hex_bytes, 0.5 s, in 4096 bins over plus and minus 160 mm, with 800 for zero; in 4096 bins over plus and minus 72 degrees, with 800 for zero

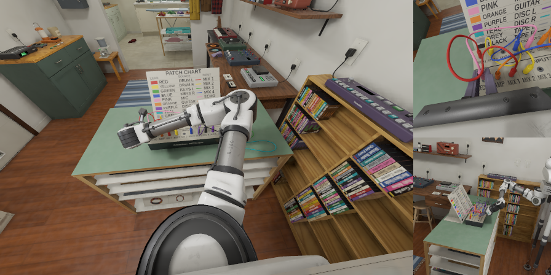R -271 478 478, -10 62 78, 99 0 12, 13. Base. Camera 1357, 0 75 66, 100 0 0

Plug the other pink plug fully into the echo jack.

7ED7DF82E7FF80E7FEFFF800800800
